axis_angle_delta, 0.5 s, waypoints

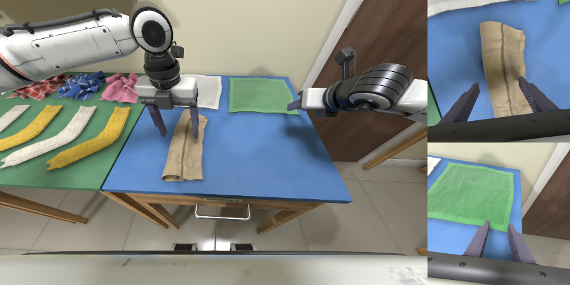R 563 -296 852, 70 -3 -71, -4 -100 0, 41. L 448 105 846, 0 0 -100, -6 -100 0, 90. Base. Head 0 52. Camera 145 0 1177, 62 0 -78, 0 -100 0

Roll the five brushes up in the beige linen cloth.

left position: 0.0 0.0 -3.1; rotation: -0.77 -0.61 0.20 0.1
base: 0.0 0.0 0.0
head: 0.1 0.0
